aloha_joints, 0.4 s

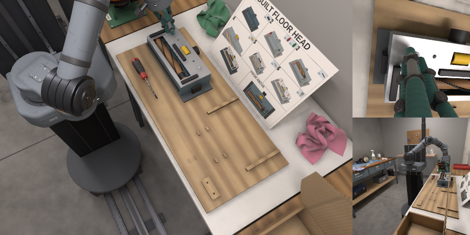R joints -25 -104 48 73 -34 63 -24, -46 488 104, 12 23 -97, 56 79 25, 13. Torso joints 790. Base. Camera 652 127 894, -39 22 -89, 49 87 0
[-0.435, -1.811, 0.843, 1.281, -0.594, 1.095, -0.411, 0.10, 0.790, 0.000, 0.000, 0.000]

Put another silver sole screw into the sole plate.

[-0.431, -1.815, 0.845, 1.285, -0.591, 1.089, -0.409, 0.03, 0.790, 0.000, 0.000, 0.000]
